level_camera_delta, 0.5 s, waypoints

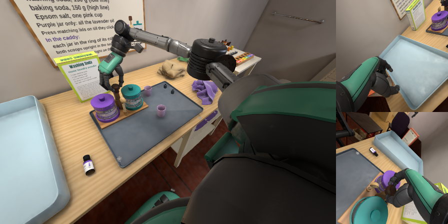R -209 333 443, 1 100 -1, -68 0 -74, 28, tips 15 24 124, 24 66 125, 6 69 125, -9 40 60, -21 40 54. L -523 196 -77, 2 100 0, 45 -1 -89, 29, tips 15 -17 124, 15 -78 125, 6 -44 74, -10 -40 66, -22 -39 59. Base. Head -42 42. Camera 494, 6 73 68, 100 -8 0

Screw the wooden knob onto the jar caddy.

R501501502501610499485t502515496i498493498m500490497r499501497l500502497 L500500500500500500499t500500500i500500500m500500500r500500500l500500500 B500500500
